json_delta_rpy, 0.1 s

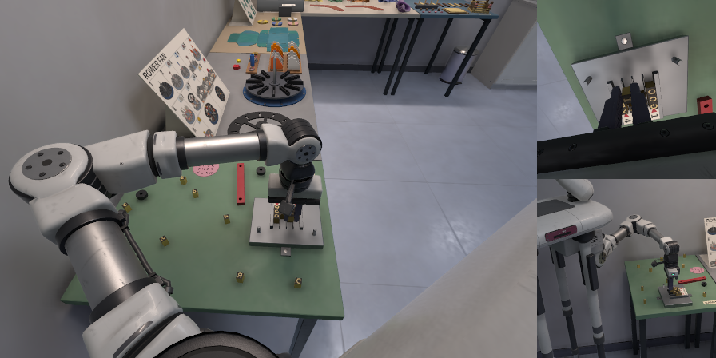R 516 -271 76, -1 1 -100, 56 83 0, 13. Base. Camera 239 -41 574, 60 -35 -72, -51 -86 0

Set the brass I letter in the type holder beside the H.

{"arm": {"position": {"x": -0.3, "y": 0.0, "z": -5.2}, "grip": 0.09}}
